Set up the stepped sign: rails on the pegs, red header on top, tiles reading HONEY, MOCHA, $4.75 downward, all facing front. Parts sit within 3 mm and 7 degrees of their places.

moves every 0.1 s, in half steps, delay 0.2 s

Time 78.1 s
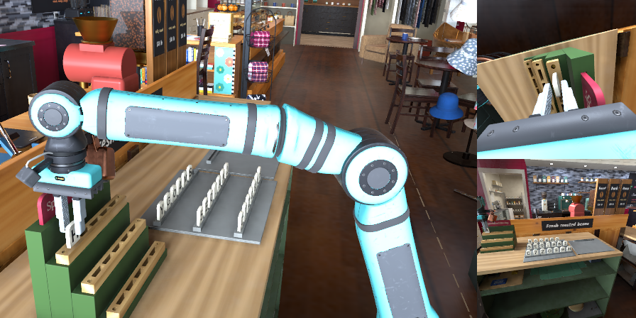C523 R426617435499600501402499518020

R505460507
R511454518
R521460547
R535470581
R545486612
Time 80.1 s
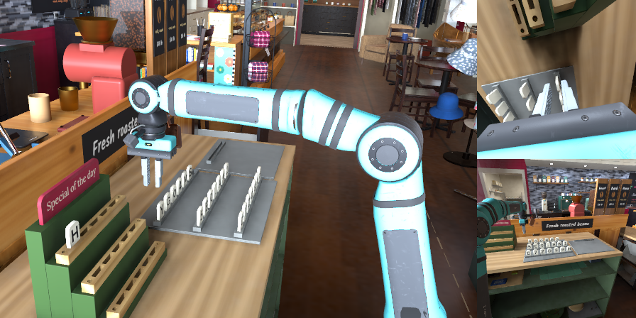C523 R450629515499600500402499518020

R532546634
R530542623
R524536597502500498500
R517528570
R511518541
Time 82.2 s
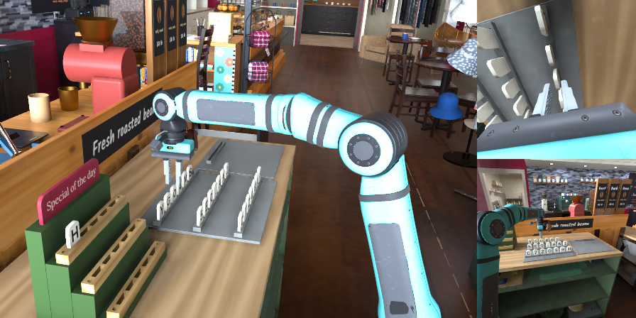C523 R457644549501600500402501518020

R502522498
R502514500
R502506500
hold
hold
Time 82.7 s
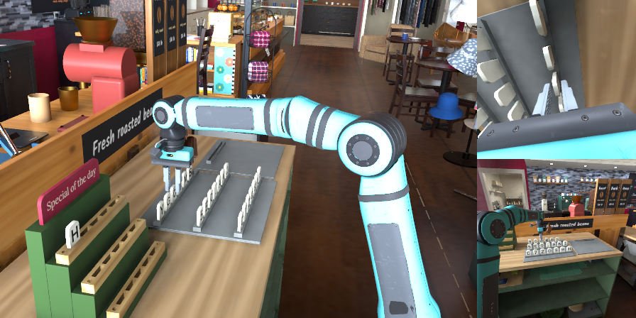C523 R457649549501600500402501518020

R502498500500500500480
hold
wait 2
R502494498
R502482498
R502462498
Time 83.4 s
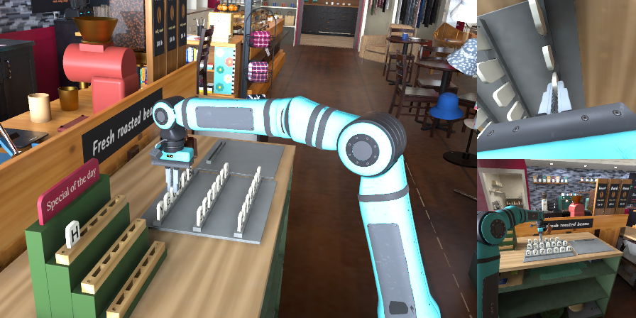C523 R457649549501600500402501518007

R503426495
R502396487
R502382469
R501384447
R497404417502500500500
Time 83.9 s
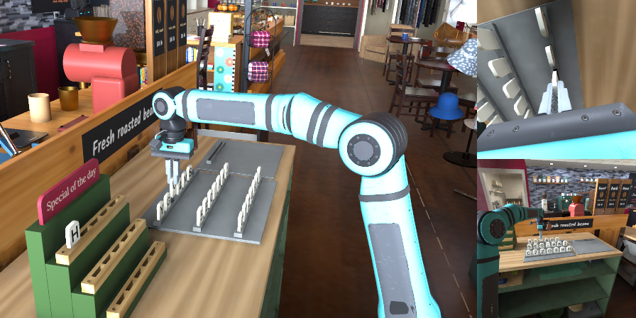C523 R457640548501600500402500518007

R492426392
R486446370502500500500
R482460359502500500500
R475468356502500500500
R473468355
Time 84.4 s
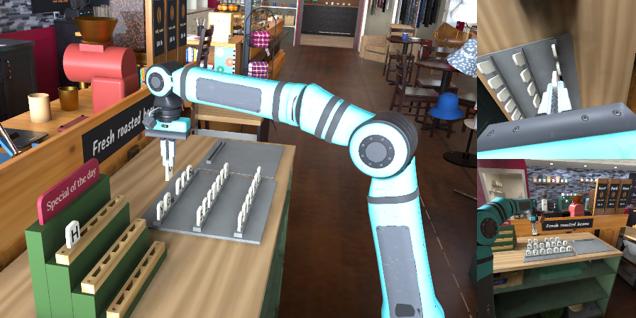C523 R456622532501600502402500518007

R466468356502500500500
R464466356
R460464357502500500500
R459462359
R454460360502500502500
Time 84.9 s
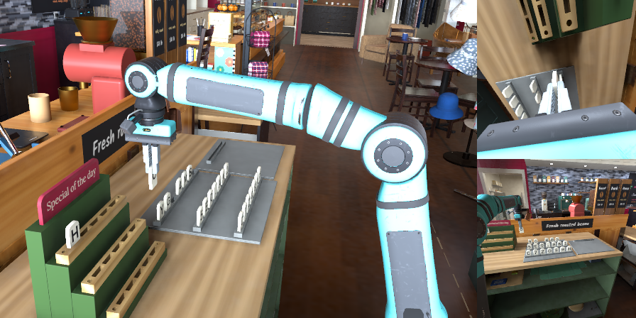C523 R450616504501600504402501518007

R453464363
R450468361
R450474361500500500500
R448482362502500500500
R449492365
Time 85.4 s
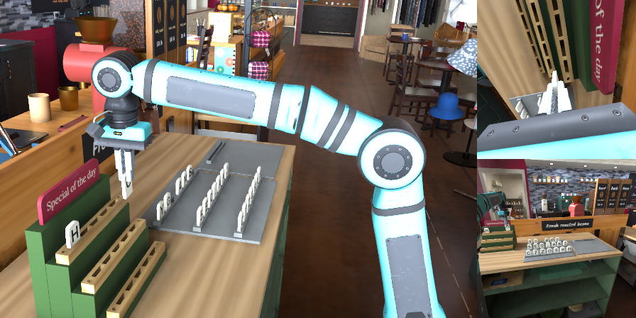C523 R440609476501600506402500518007

R453508379
R463520397
R473526428
R485524456
R496516478
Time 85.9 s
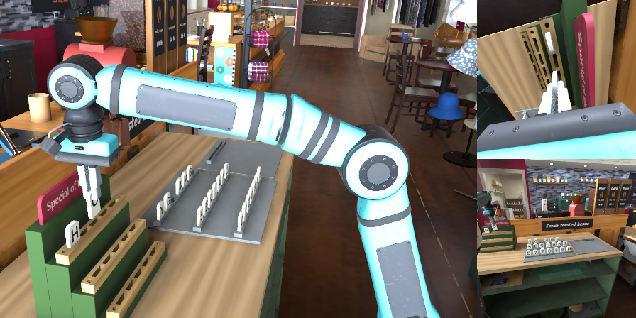C523 R430609450502600507402500518007

hold
hold
hold
hold
hold
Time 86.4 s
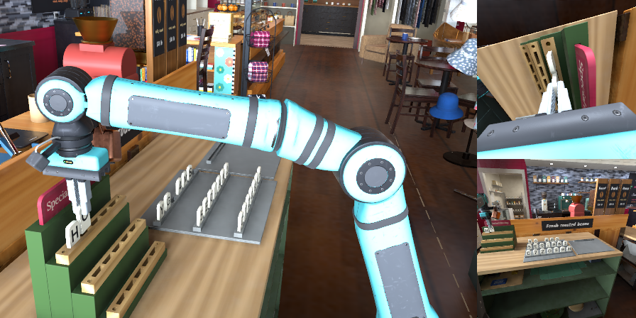C523 R428612444501600507402500518007

hold
R503496504
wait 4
R504500501
R504504501502500500500
R504506499
R502506498
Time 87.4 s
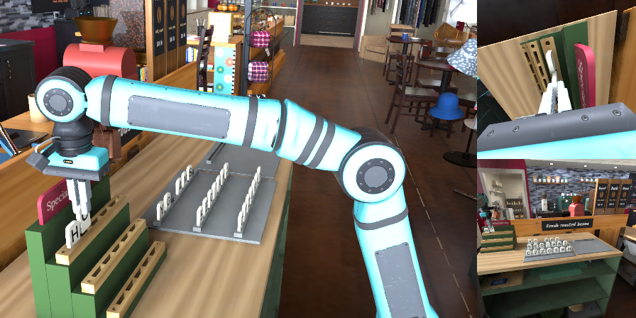C523 R428612445501600507402500518007

R502506500498498502500
R502506502493498504500
R503510505488500502500
R505510505488500502500
R505508505
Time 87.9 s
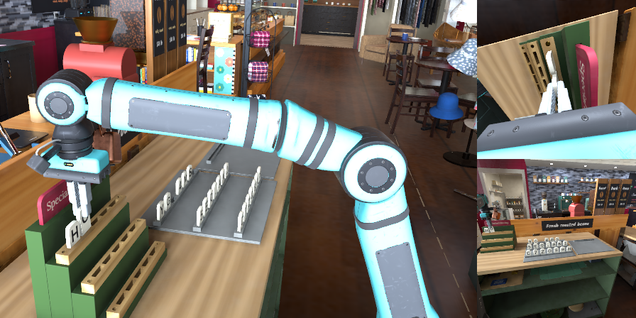C523 R428614445501600506402500518007

R504508501
R504510501
hold
hold
hold
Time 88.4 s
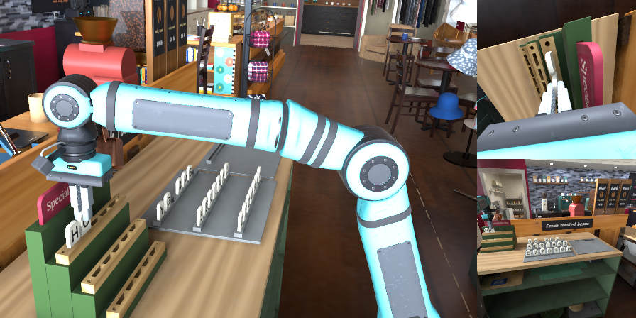C523 R428617445500600501402500518007

R504498499500500500513
hold
hold
R502486502
R502472502
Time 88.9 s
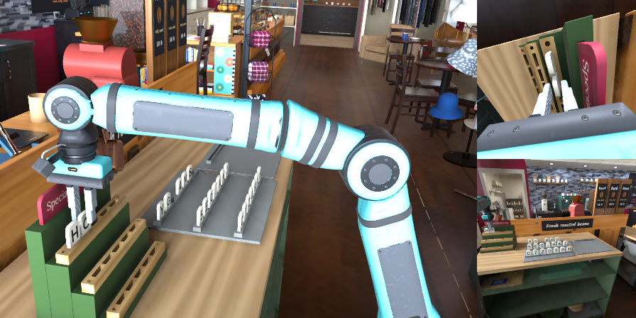C523 R428617445500600501402499518020

R505458507
R511454518
R524460544
R539472578
R552488606
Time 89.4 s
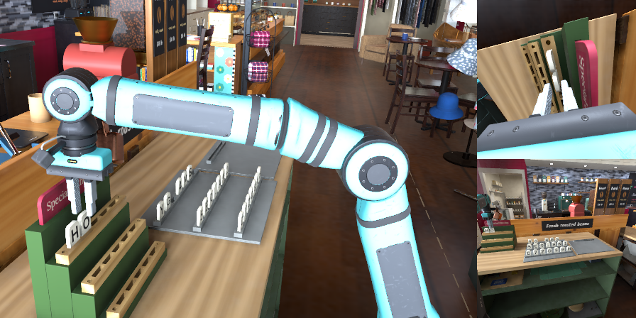C523 R429613446500600501402500518020

R561502625
R564514631
R565520633
R565526633500500500500
R565528635
